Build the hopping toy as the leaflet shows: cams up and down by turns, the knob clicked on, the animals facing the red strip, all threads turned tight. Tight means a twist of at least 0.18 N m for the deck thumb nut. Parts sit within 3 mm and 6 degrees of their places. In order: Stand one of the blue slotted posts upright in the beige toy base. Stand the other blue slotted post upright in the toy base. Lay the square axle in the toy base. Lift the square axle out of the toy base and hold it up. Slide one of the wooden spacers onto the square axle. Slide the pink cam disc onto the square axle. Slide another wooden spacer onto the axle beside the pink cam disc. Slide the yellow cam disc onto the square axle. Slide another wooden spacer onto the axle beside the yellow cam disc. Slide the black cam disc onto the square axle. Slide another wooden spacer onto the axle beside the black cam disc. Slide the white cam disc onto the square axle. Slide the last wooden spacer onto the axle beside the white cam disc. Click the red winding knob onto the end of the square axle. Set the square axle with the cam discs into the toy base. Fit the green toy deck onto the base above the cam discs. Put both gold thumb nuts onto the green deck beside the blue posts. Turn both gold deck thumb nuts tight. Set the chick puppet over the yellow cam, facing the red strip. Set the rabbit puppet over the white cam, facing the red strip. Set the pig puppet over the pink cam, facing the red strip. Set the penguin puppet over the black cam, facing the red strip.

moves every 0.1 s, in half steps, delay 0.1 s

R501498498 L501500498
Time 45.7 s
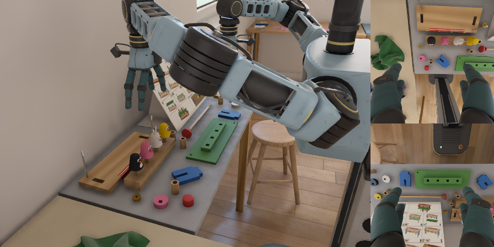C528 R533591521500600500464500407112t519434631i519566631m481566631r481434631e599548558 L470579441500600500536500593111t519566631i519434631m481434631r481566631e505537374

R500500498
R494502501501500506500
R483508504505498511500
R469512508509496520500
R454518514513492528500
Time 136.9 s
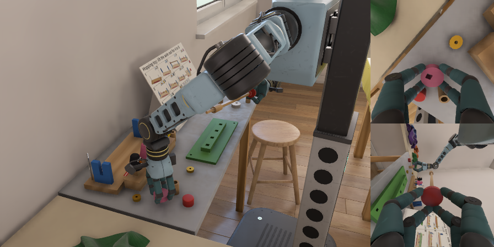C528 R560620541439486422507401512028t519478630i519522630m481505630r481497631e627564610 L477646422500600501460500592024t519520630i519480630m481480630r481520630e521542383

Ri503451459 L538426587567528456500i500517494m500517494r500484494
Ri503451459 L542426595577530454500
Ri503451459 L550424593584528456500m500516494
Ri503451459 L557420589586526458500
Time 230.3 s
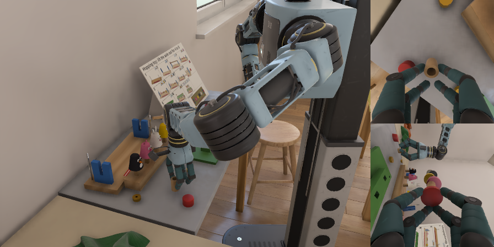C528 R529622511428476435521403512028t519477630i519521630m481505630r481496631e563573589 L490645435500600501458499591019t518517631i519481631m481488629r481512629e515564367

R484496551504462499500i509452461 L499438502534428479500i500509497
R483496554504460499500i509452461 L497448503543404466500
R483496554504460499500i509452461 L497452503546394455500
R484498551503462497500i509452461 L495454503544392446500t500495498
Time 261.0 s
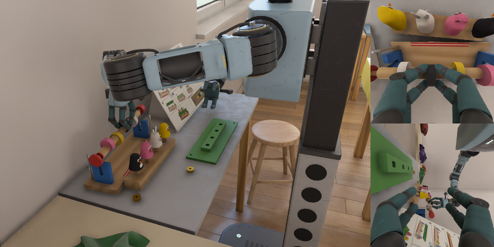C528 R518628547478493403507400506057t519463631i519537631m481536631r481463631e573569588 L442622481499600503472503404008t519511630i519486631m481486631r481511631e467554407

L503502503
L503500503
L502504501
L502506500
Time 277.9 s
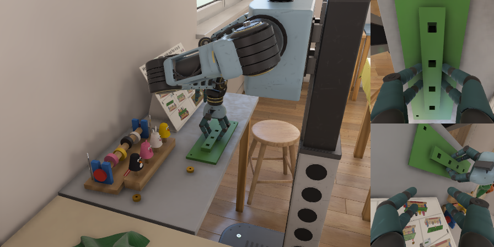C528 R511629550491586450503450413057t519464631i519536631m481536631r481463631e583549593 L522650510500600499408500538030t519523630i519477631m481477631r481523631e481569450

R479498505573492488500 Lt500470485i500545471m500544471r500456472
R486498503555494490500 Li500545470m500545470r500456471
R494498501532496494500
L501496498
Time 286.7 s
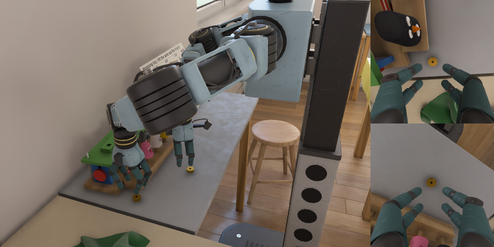C528 R493642458500600500515500401038t519473631i519527631m481527631r481474631e513567529 L455640423500600500587500452037t518527631i519473631m481473631r481527631e488549364

hold
hold
hold
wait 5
R503500503 L503498503
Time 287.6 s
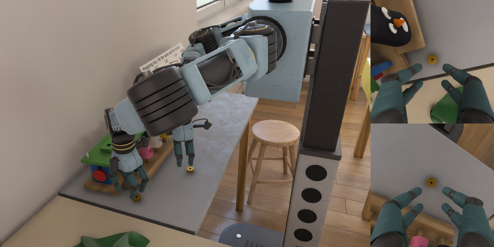C528 R493642458500600500515500401038t519473631i519527631m481527631r481474631e513567529 L454642422500600500581500441037t518527631i519473631m481473631r481527631e489549364

hold
hold
hold
R502510501 L504510501
R503524503 L502524501500502500500
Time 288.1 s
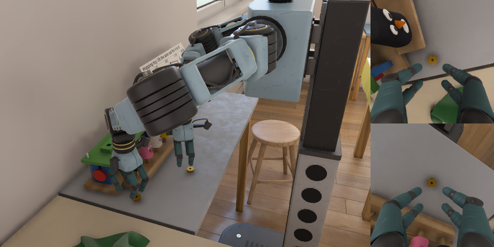C528 R493642459500600500515500401038t519473631i519527631m481527631r481474631e513567529 L454642422500600500581500441037t518527631i519473631m481473631r481527631e488549364

R503540503 L502540501
R505548503 L502548501e481512521
R503548503 L502546501e481508521
R505540503t500506500i500494500m500494500r500506500 L504538501t500494500i500506500m500506500r500494500
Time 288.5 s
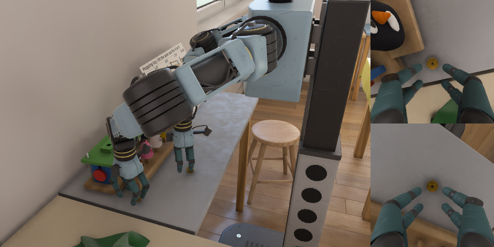C528 R493649459501600500515500401038t519473631i519527631m481527631r481474631e514570528 L455649422500600500580500440037t518527631i519473631m481473631r481527631e486551366

R503524503499500502500t500512500i500488500m500488500r500511500 L504524501t500497500i500502500m500502500r500497500
Rt500502500i500497500m500498500r500502500 Lt500495499i500508499m500508499r500492498
Rt500505499i500491498m500492498r500508498 Lt500495500i500505500m500505500r500494500
Rt500508497i500486495m500487496r500514496
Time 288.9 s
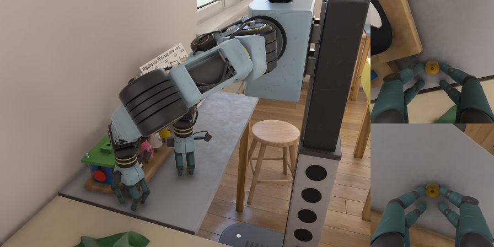C528 R493653459500600500515500401025t519480631i519520631m481520631r481480631e515572528 L455653422500600500580500440027t518522631i519479631m481478631r481521631e484552368

Rt500512496i500482493m500483494r500518494 Lt500496501i500504501m500504501r500496501
Ri500484494r500513495 Lt500498500i500504500m500504500r500496500
Rt500511496i500484494 Lt500497499i500504499m500504499r500496499
Rt500511497m500496499 Lt500493497i500510496m500509496r500491496
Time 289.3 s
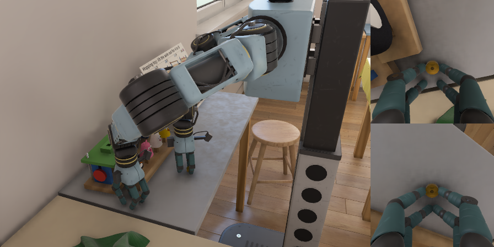C528 R493653459500600500515500401019t519482630i519517630m481507627r481494627e515572528 L455653422500600500580500440021t518519632i519481632m481483631r481516631e485552368

Rr500504499 Lt500489495i500516493m500513494r500486493
R502496501 L502496501r500488495
R502486501 L502486501t500489497i500516494m500508497r500492497
R502472501 L502470500500498500500
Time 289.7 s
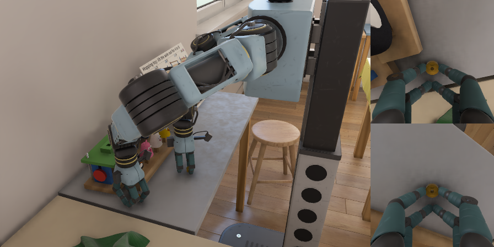C528 R493653459500600500515500401019t519482631i519518631m481507627r481494627e515572528 L455653422500600500580500440019t518517630i519482631m481493627r481506627e484552368

R501448504500494500500 L500448498500492500500
R498430509500482500500 L499430496498480500500
R493428520500442500500 L495430495500442500500
R489436530500402500500 L492440492500402500500
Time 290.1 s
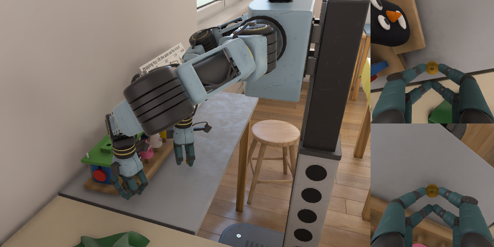C528 R493644460500600500522500402019t519482631i519518631m481507627r481494627e514568530 L454644422500600500585500447019t518517631i519482631m481493627r481506627e487550365

R485444537500376500500 L489448488500376498500
R482446542500366502500 L485452489500366498500
R480450544500362502500 L484454494500362500500
R481452548502362501500 L483454498498360500500
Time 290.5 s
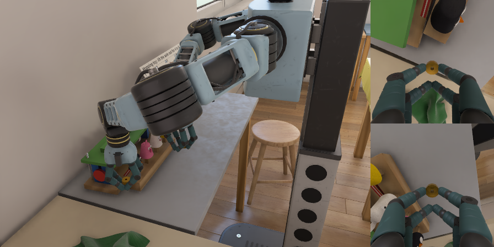C528 R489634466500600499582500442019t519482631i519518631m481507627r481494627e512560537 L452635420500600500599499517019t518517631i519482631m481493627r481506627e491548362

R480456550502362501500 L481456505498360500500e493488504
R478460553502362501500 L478458510500362500500
R477464555500360500500 L475460515500362500500
R475468558500360500500 L471464518500362500500
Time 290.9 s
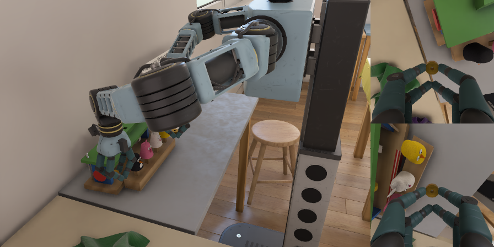C528 R485626475500600500598500522019t519482631i519518631m481507627r481494627e512553544 L448627420500600500552500585019t518517631i519482631m481493627r481506627e491546362

R475472558500362502500 L470468522500360500500
R471476559500362502500 L469472526498360500500
R470480559500362502500 L468474529498360500500e470492528
R468482560502362501500 L466478529498362500500e467490533
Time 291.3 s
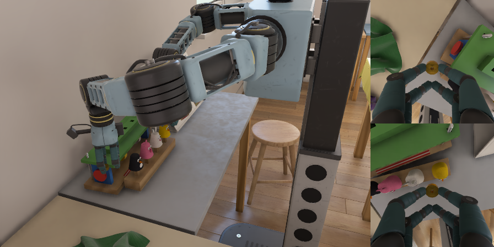C528 R480622485500600499548500588019t519482631i519518631m481507627r481494627e514548551 L442622424501600500471500596019t518517631i519482631m481493627r481506627e487546365

R466486560502362501500 L464480530500362502500e470492534
R465488558500360502500 L464486530500362502500e470494534
R461490557500362502500 L464488530500362502500
R460492555500362502500 L464490530500362500500
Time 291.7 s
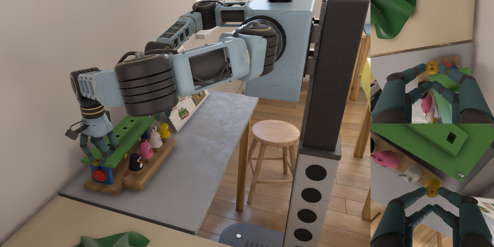C528 R474619495500600500467500594019t519482631i519518631m481507627r481494627e516546556 L435619429500600500409500542019t518517631i519482631m481493627r481506627e482544370

R458494556500362502500 L462490530500360500500
R458494554500360502500 L462492530500360500500
R455494552500362502500 L462494530500362502500
R456494548502368501500 L462496530500362502500
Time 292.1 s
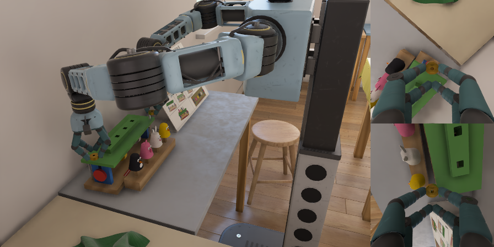C528 R466619505500600500408500538019t519482631i519518631m481507627r481494627e518546558 L428618434501600500409501459019t518517631i519482631m481493627r481506627e477545377

R466496537502392501500 L462496530500362502500e474500546
R476496529502422501500 L462498530500360500500e477498547
R488498517500456502500 L462498528500362500500e477498549
R496498509500480500500 L464498528500368500500
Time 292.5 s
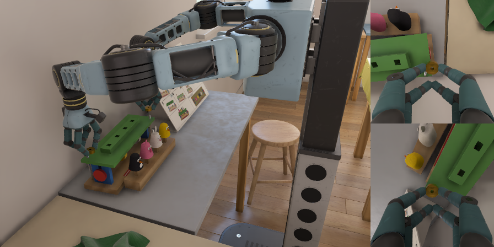C528 R459618511500600500402500478019t519482631i519518631m481507627r481494627e518546558 L421618439500600500470500405019t518517631i519482631m481493627r481506627e473545384

L471498524500394502500
R504498499 L480498517500422502500
L490498509500456502500
hold
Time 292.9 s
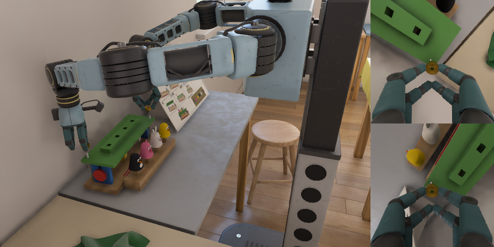C528 R459618512500600500404500473019t519482631i519518631m481507627r481494627e518546558 L415618443500600500530500405019t518517631i519482631m481493627r481506627e470545391

hold
hold
L504498501500500500500
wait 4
R502504501 L502504501
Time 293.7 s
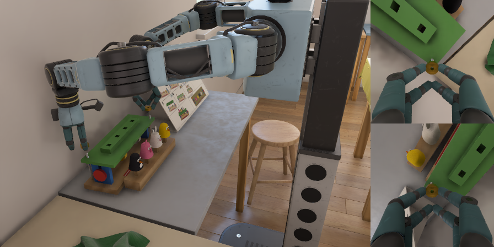C528 R459618512500600500404500474019t519482631i519518631m481507627r481494627e518546558 L415618443500600500535500406019t518517631i519482631m481493627r481506627e470545391

R503512503 L504510501
R505520503500498500500 L504518501
R505524503 L504522501
R505524503 L504522501
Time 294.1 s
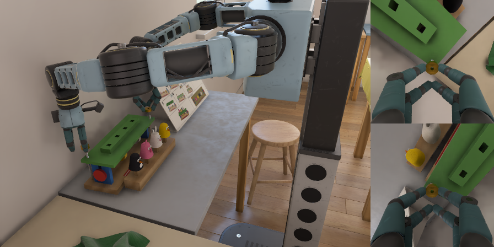C528 R459620512500600500404500473019t519482631i519518631m481507627r481494627e518547558 L415620443500600500535500406019t518517631i519482631m481493627r481506627e470546392

R502522501 L504520501
R502520501 L504518501
R502518501 L504518501
R502518501 L502516500
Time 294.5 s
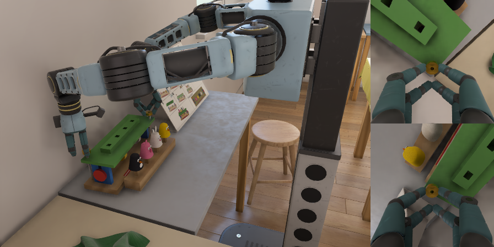C528 R459624512500600500404500473019t519482631i519517631m481507627r481494627e518549558 L415624443500600500535500406019t518517631i519482631m481493627r481506627e470548392

R502512501 L502512500
R502506501
hold
Li500517493
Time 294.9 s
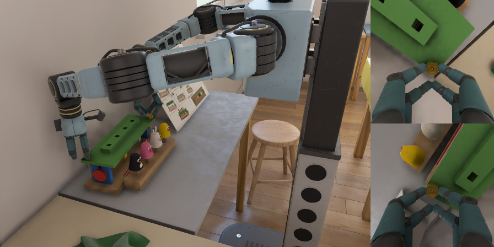C528 R459626512501600500404501473019t519482631i519517631m481507627r481494627e517551557 L415626443500600500535500406019t518517631i519482631m481493627r481506627e470549393

hold
hold
R509500502500548502500 L502500508498534500500
R517500502500598500500 L501500512498570500500
R522500499498632500500 L502500516500596500500
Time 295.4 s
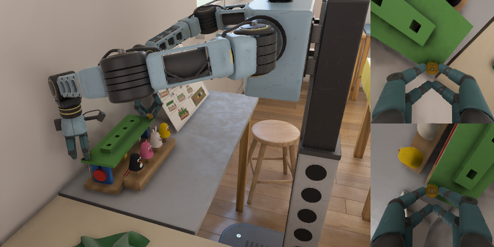C528 R460626512500600500401500487019t519482631i519517631m481507627r481494627e518551557 L415626443500600500525500403018t518517631i519482631m481493627r481506627e470549393

R524500496498642500500e504498509 L504500517500604500500
R522500490500644500500e501494504 L506500517500606500500
R519500487500646500500 L508500516500606500500
R516500483500646498500 L510500516500606500500e497500511
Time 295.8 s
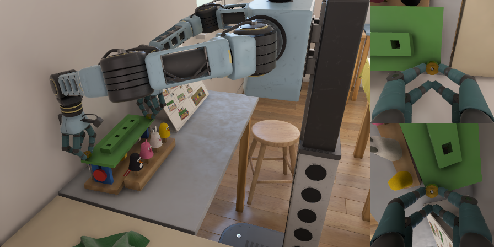C528 R464626511500600500424500565019t519482631i519517630m481507627r481494627e519550560 L415626446500600500464500407018t518517631i519483631m481493627r481506627e469549395

R512500481498646499500 L514500515500606500500e500496506
R507502478498644499500 L516500513500604500500e499496504
R502502477500644500500 L517500510500604500500
R497500478500644500500 L518500508500604500500
